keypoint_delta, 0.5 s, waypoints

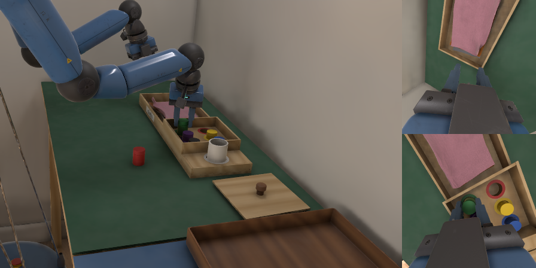R 0 504 1257, -1 95 30, 100 0 5, 31. L -134 451 1539, 32 94 12, -81 34 -48, 40. Base. Camera 563, 4 39 92, 99 -11 0

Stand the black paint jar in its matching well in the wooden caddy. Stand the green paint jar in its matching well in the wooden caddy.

R499504500505500500496500499 B500500500
